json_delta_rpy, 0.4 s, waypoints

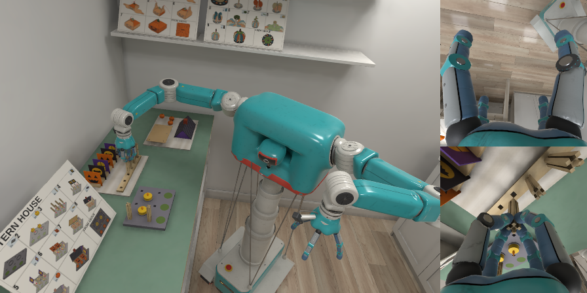R 461 -530 121, 1 0 -100, -59 81 0, 7, tips 0 -10 122, 10 0 123, 0 11 122, -10 0 122. L 385 327 265, 0 0 -100, 0 -100 0, 126, tips 0 73 123, 73 0 123, 0 -73 123, -73 0 123. Base. Camera 996 384 934, -66 -48 -58, -64 76 10

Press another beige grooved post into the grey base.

{"right": {"position": {"x": 11.9, "y": 72.1, "z": 25.1}, "rotation": {"roll": 0.1, "pitch": 0.6, "yaw": 0.0}, "grip": 0.00, "thumb": {"thumb_x": 0.0, "thumb_y": 27.7, "thumb_z": -23.0}, "index": {"index_x": -37.9, "index_y": 0.0, "index_z": -37.9}, "middle": {"middle_x": 0.0, "middle_y": -36.5, "middle_z": -34.4}, "ring": {"ring_x": 37.4, "ring_y": 0.0, "ring_z": -36.3}}, "left": {"position": {"x": -0.2, "y": 0.0, "z": 0.0}}}
